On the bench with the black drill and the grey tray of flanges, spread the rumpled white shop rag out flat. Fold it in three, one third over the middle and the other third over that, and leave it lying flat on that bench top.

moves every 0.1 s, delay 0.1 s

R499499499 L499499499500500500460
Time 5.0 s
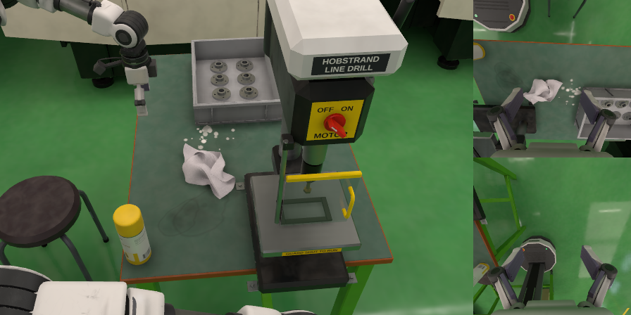C547 R521685296500600500509500400096e447601288 L440688478500600500490500600096e365610488

L504504500500502500460
L512512503500504500460
L522522506500507500460
L530530508500510500500
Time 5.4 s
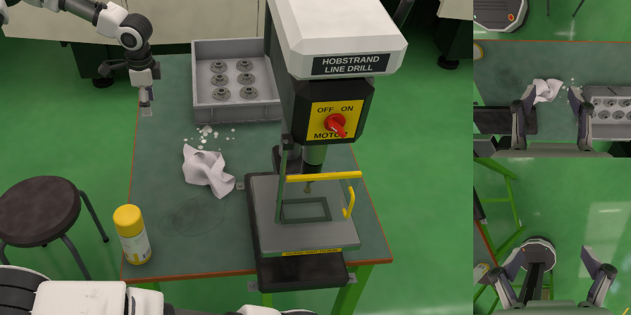C547 R521684296500600500509500400096e447601289 L444693479499600499495501600044e372607485

L537536509501512499500
L541540511501513499500
L544542512500514499500
L544542512500514498500
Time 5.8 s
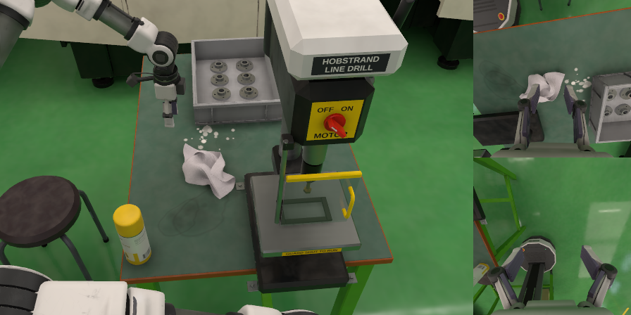C547 R521685296500600500509500400096e447601289 L460709484498600499512501599044e398606476

L541539511501513498500
L536535509501511498500
L529528507501509498500
L523522506500508498500
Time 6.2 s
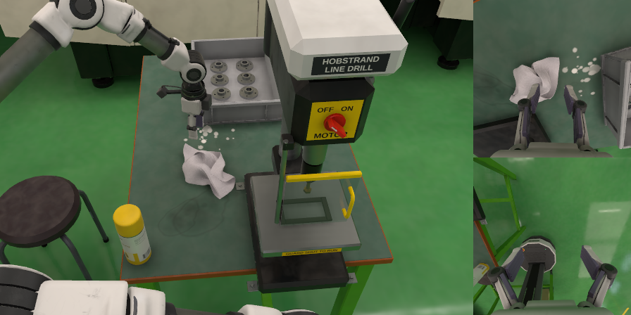C547 R521685296500600500509500400096e447601289 L474722487499600500526501597044e415614469

L515514504
L506506501500502499500
hold
hold
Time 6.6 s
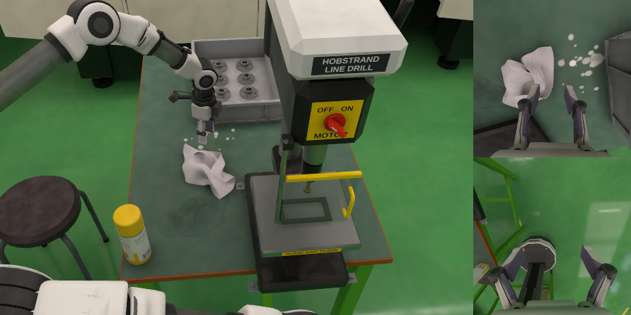C547 R521685296500600500509500400096e447601289 L479727489500600500532501595044e422622465

L499498499
R499500499
L496499499500505500500
L492500498500513500500
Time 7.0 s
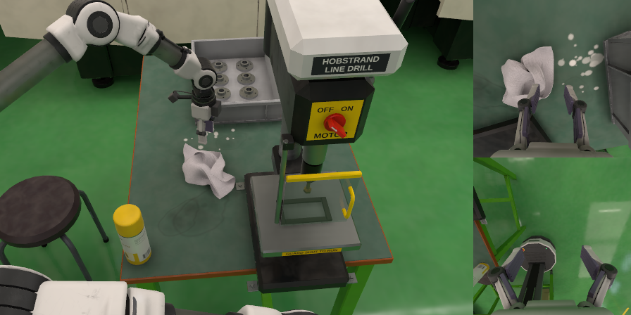C547 R521685296500600500509500400096e447601289 L479727489500600500532500595044e422622465

L487500497501522500500
L483500496501529500500
L480501496500534500500
L479502496500538500500
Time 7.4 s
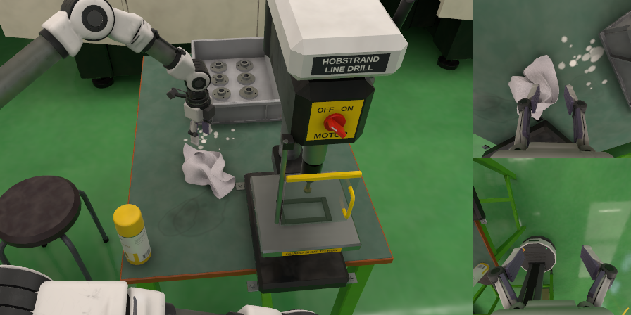C547 R521685296500600500509500400096e447601289 L474728488500600500560500580044e419620467

L478503496500540500500
L478503495500540500500
L480507495500535500500
L484514496501526500500
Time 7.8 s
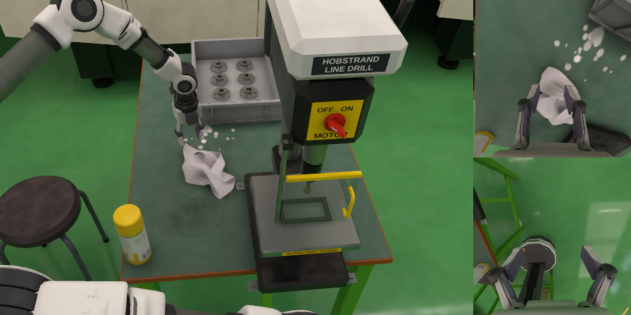C547 R521685296500600500509500400096e447601289 L465730486501600500594499533044e412618473

L488523497501516500500
L493530498
L496530498500502500500
L498526498
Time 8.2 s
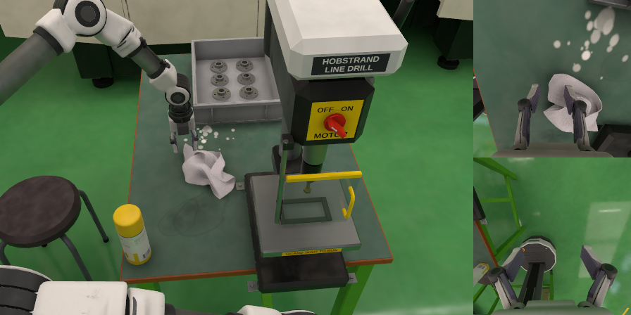C547 R521685296500600500509500400096e447601289 L462739486500600501598499519044e413622474

L499515499
L499506499
hold
hold
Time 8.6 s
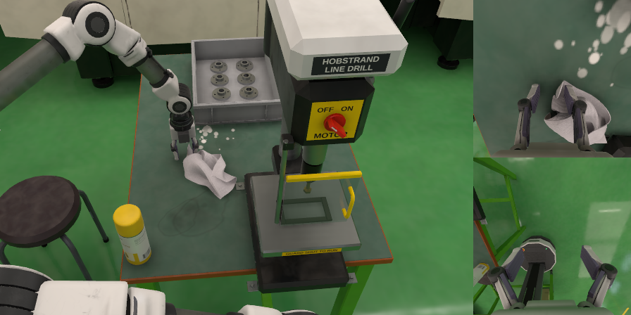C547 R521685296500600500509500400096e447601289 L462746486500600501598499519044e417627473

hold
hold
hold
L498497498
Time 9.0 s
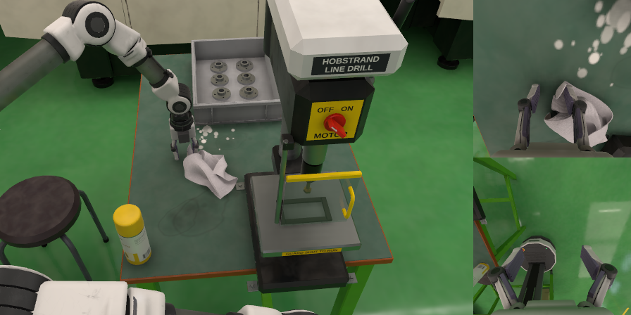C547 R521685296500600500509500400096e447601289 L462746486501600501598499519045e417627473

hold
hold
hold
hold
L498498499500500500460
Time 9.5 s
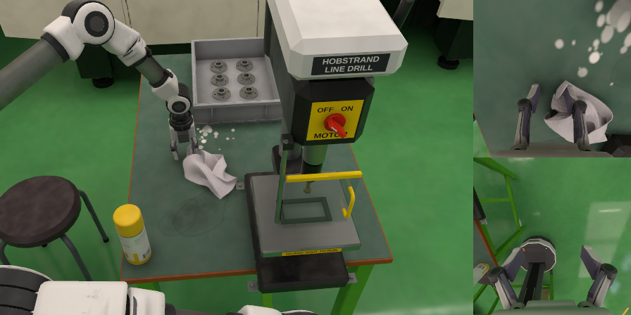C547 R521685296500600500509500400096e447601289 L462745486501600500598499519044e417626473

L498498499500500500460
L499498499500500500460
L499499499500500500478
hold
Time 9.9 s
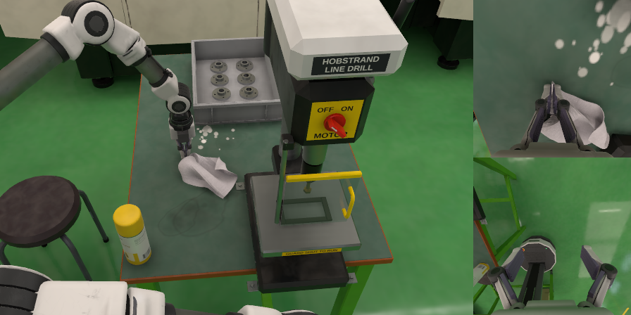C547 R521685296500600500509500400096e447601289 L462745486500600500598500519002e417626473

hold
hold
hold
hold
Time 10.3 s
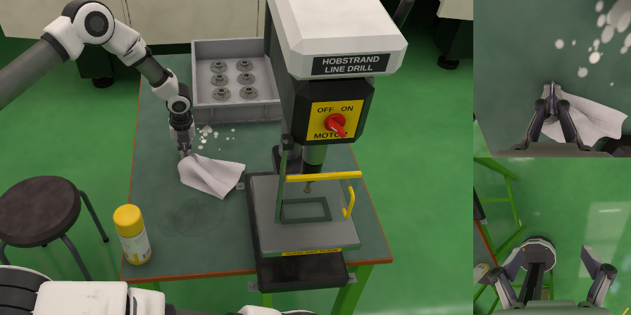C547 R521685296500600500509500400096e447601289 L462745486500600500598500519002e417626473

hold
R499497499 L499496499
R499490499e503495500 L499489499e503493498
R498481499e503486500 L499480499e504484498
R498475499e503480500 L498474499e504478498
R498475498e503480500 L498474498e503478498
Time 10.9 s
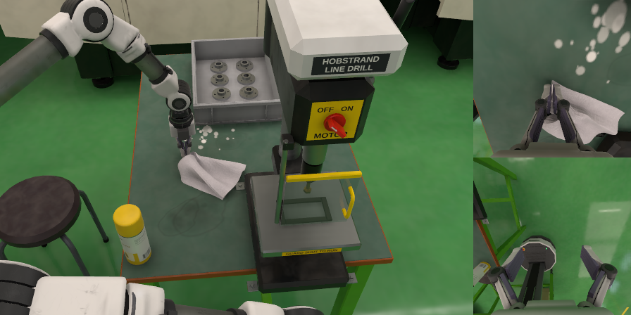C547 R521681296500600500509500400096e447597289 L462741486500600500598500519002e417623473

R499478499e504482500 L498477499e505480497
R499486499e504490500 L499485499e505488497
hold
hold
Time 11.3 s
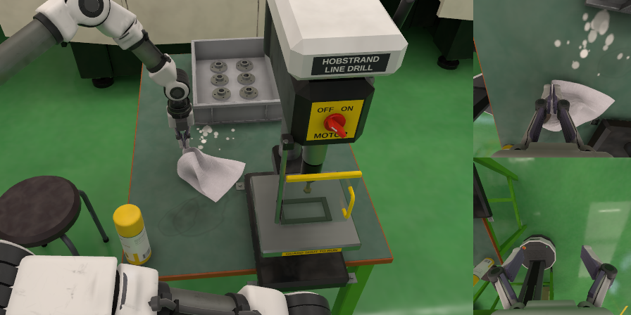C547 R521673296500600500509500400096e447589289 L462733486500600500598500519002e417614473

hold
hold
hold
hold
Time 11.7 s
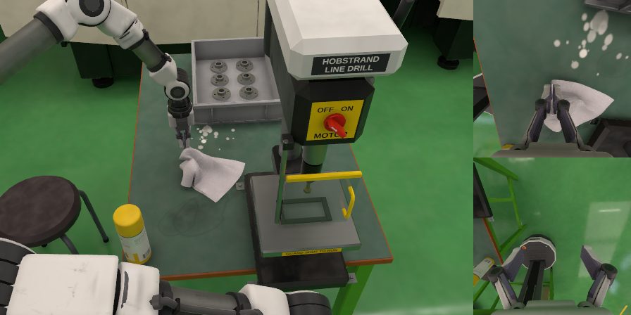C547 R521673296500600500509500400096e447589289 L462733486500600500598500519002e417614473

hold
hold
L498484496500500501500
L497469493500500502500
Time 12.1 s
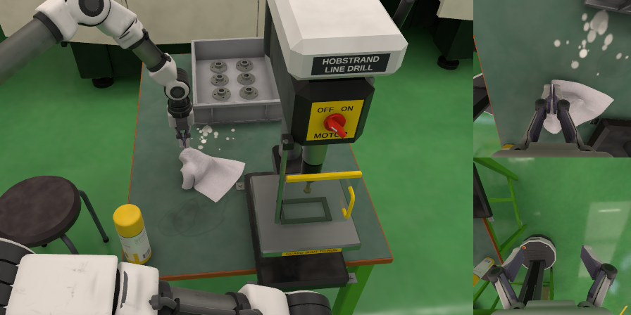C547 R521673296500600500509500400096e447589289 L462733486500600500598500519002e417614473

L496453490500500504500
L494445488500500505500
L493439487499500506500
L490438486499500506500
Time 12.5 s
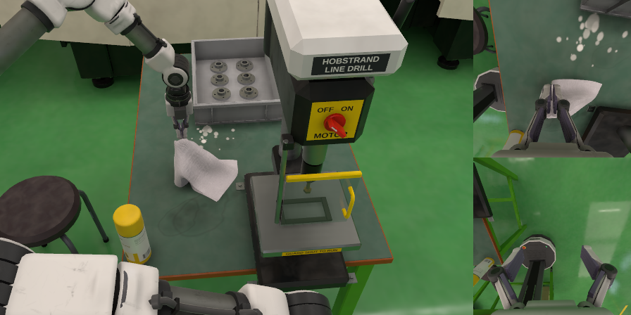C547 R521673296500600500509500400096e447589289 L461718483497600500598503519002e411604473

L484441485499499508500
L477443484499499510500
L470445482499500511500
L467447481498500511500
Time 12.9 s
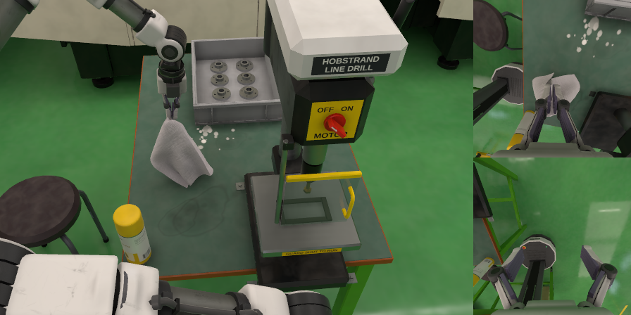C547 R521673296500600500509500400096e447589289 L456695477488599499597512520002e401591472

L467450482498500511500
L469454484499500511500
L475463487499500509500
L481472489499499507500
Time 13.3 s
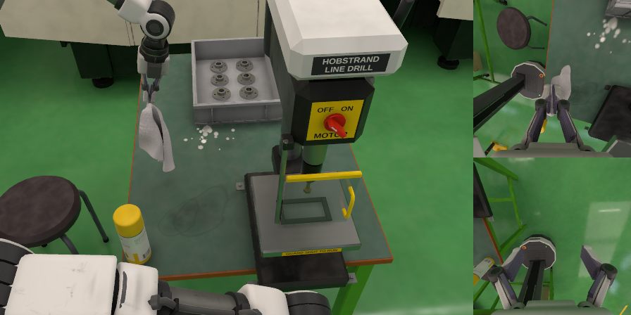C547 R521673296500600500509500400096e447589289 L444676471476597498595524519002e389582470

L488484493
L494494497500500503500
hold
L499499499
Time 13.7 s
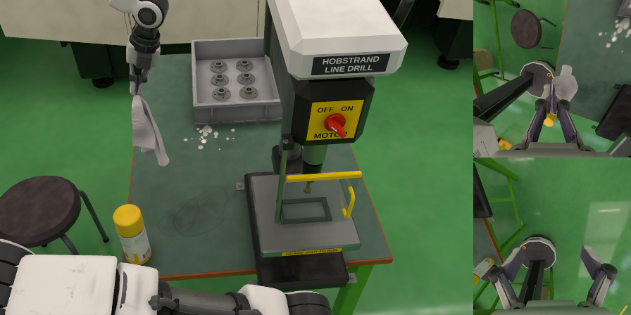C547 R521673296500600500509500400096e447589289 L439668468470595497593530520002e386579469

hold
hold
hold
hold
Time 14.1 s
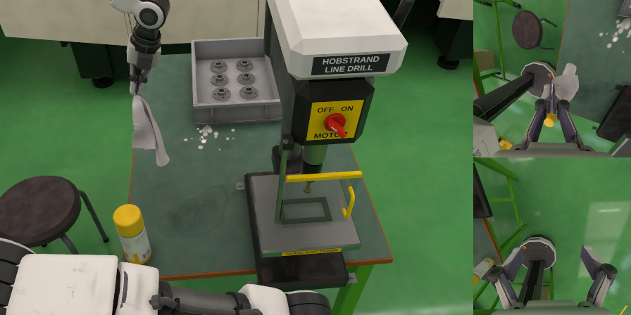C547 R521673296500600500509500400096e447589289 L439668468469595497593531520002e386579469

hold
hold
hold
hold
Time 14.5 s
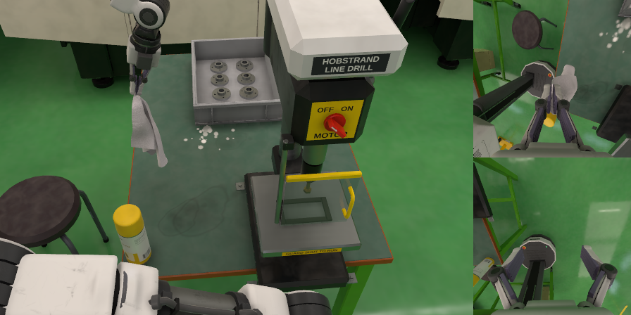C547 R521673296500600500509500400096e447589289 L439669468469595497593531520002e386579469

hold
hold
hold
hold
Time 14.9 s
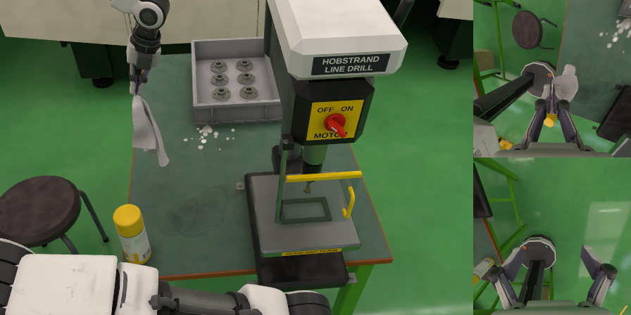C547 R521673296500600500509500400096e447589289 L439669468469595497593531520002e386579469

hold
hold
hold
hold
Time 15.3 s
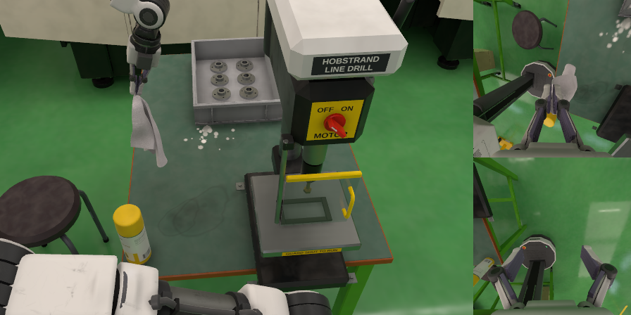C547 R521673296500600500509500400096e447589289 L439669468469595497593531520002e386579469

hold
hold
hold
hold
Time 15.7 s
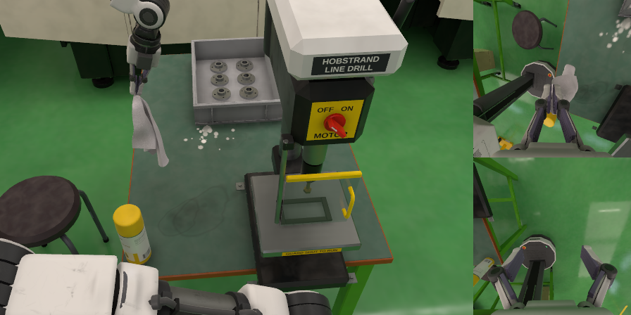C547 R521673296500600500509500400096e447589289 L439669468469595497593531520002e386579469

hold
hold
hold
hold
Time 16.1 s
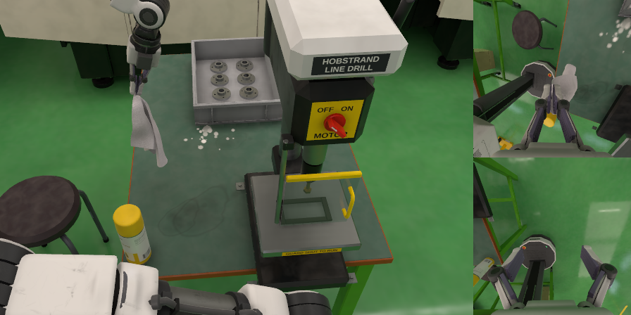C547 R521673296500600500509500400096e447589289 L439669468469595497593531520002e386579469

hold
hold
hold
hold
